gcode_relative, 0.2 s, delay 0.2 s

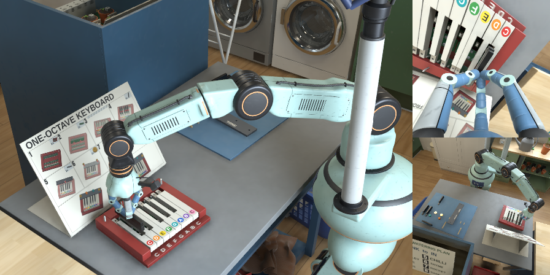R 425 547 96, -1 -3 -100, 10 99 -3, 0, tips 0 -12 146, 6 2 146, -5 2 146. Base. Camera -388 1298 1140, 48 -65 -59, -80 -60 1

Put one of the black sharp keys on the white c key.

G91 G1 X0.0 Y-0.6 Z-0.3
